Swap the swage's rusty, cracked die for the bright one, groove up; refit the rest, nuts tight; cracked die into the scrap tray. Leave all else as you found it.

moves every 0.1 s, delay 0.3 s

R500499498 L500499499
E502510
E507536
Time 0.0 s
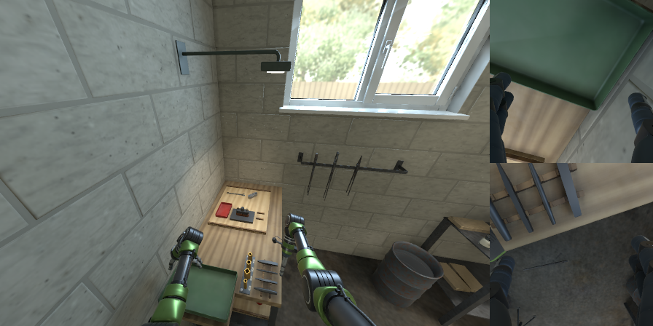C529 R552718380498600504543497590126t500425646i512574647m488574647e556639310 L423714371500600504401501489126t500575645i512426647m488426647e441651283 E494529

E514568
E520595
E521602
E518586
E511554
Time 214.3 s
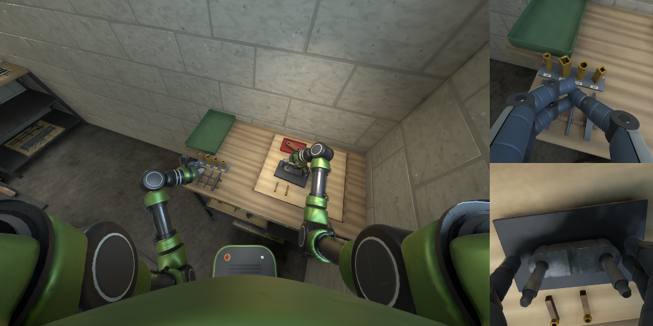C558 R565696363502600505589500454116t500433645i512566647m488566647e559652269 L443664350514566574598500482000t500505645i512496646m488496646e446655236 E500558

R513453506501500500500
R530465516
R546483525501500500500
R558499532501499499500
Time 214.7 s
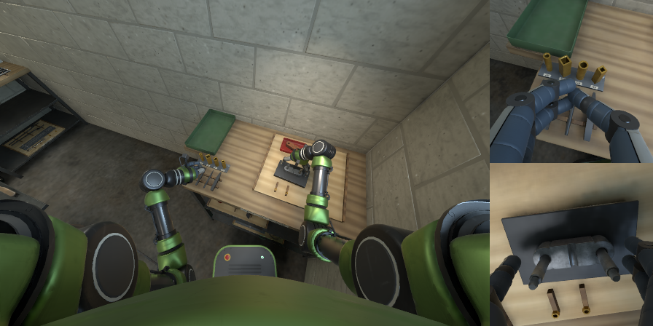C558 R565690363502600505589500453116t500433645i512566647m488566647e559652270 L443664350514566574598500482000t500505645i512496646m488496646e446655236 E500558

R564506535502499499500
R565508536
R565509535502500499500
R563509534502500499500
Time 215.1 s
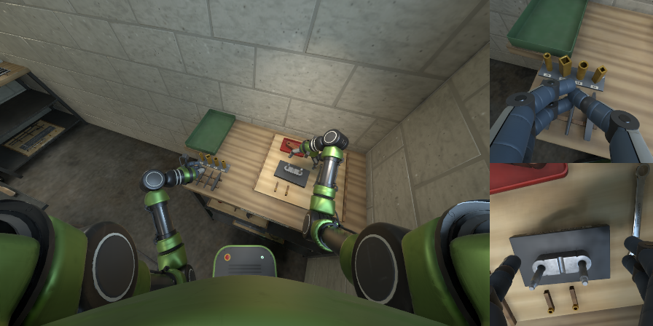C558 R577682370502600506589501454116t500433645i512566647m488566647e564649279 L443664351514566574598500482000t500505645i512496646m488496646e446655236 E500558

R559508531503499498500
R549506526
R537504519
R521502511
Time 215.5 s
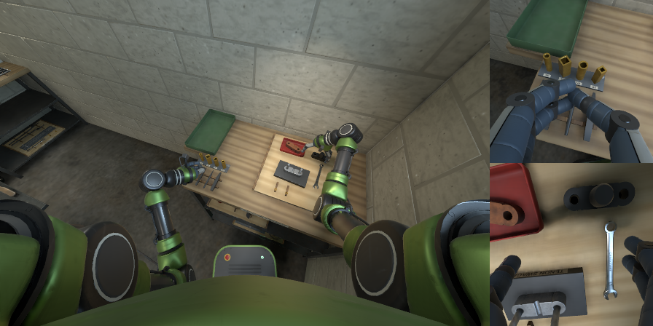C558 R597685381503600507589501454116t500433645i512566647m488566647e574641291 L443664350514566574598500482000t500505645i512496646m488496646e446655236 E500558

R510500505
hold
hold
hold
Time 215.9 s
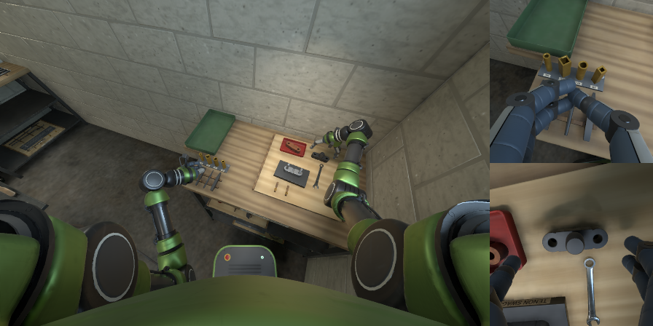C558 R610687388504600509589501455116t500433645i512566647m488566647e582633299 L442664350514566574598500482000t500505645i512496646m488496646e446655235 E500558

hold
hold
hold
hold
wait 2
